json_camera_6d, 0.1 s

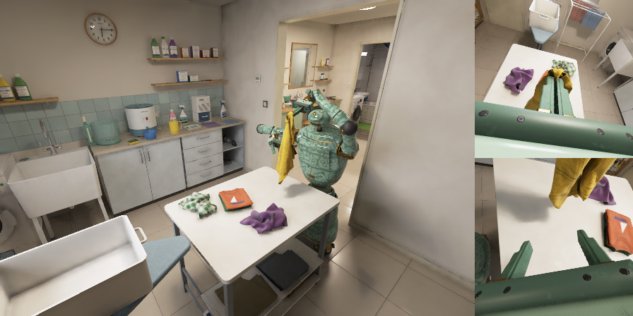R 302 -35 1652, 11 89 -44, -72 -23 -65, 74. L 344 -269 1338, -74 62 -26, -58 -39 72, 3. Base. Camera 1637, -2 -92 -40
{"right": {"position": [0.302, -0.035, 1.652], "rotation": [0.681, -0.386, -0.622, -0.725, -0.231, -0.649], "gripper": 0.074}, "left": {"position": [0.344, -0.269, 1.338], "rotation": [-0.346, -0.684, -0.643, -0.576, -0.386, 0.721], "gripper": 0.003}, "base": [0.000, 0.000, 0.000]}

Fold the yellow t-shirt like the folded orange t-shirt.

{"right": {"position": [0.300, -0.026, 1.646], "rotation": [0.565, -0.482, -0.669, -0.818, -0.219, -0.533], "gripper": 0.070}, "left": {"position": [0.343, -0.277, 1.336], "rotation": [-0.315, -0.689, -0.652, -0.616, -0.374, 0.693], "gripper": 0.002}, "base": [0.000, 0.000, 0.000]}
